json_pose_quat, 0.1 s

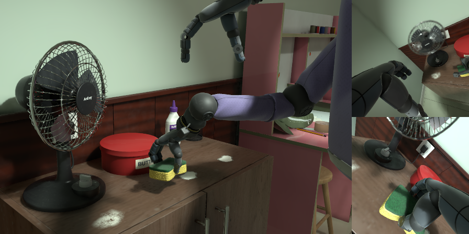R 543 -319 867, -1 1 -100, 78 -62 -1, 41, tips 17 10 106, 26 66 106, 7 66 106. L 470 -79 1184, 0 0 -100, -100 0 0, 83, tips 17 11 104, 26 -92 107, 7 -92 107. Camera 573 556 1225, -6 -97 -24, -100 5 2
{"right": {"position": [0.543, -0.319, 0.867], "rotation": [0.004, -0.901, -0.434, 0.002], "gripper": 0.041, "thumb": [0.017, 0.010, 0.106], "index": [0.026, 0.066, 0.106], "middle": [0.007, 0.066, 0.106]}, "left": {"position": [0.470, -0.079, 1.184], "rotation": [0.000, 0.707, -0.707, -0.001], "gripper": 0.083, "thumb": [0.017, 0.011, 0.104], "index": [0.026, -0.092, 0.107], "middle": [0.007, -0.092, 0.107]}}

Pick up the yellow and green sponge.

{"right": {"position": [0.512, -0.359, 0.862], "rotation": [0.005, -0.912, -0.411, 0.002], "gripper": 0.027, "thumb": [0.017, 0.013, 0.106], "index": [0.026, 0.062, 0.106], "middle": [0.007, 0.063, 0.106]}}
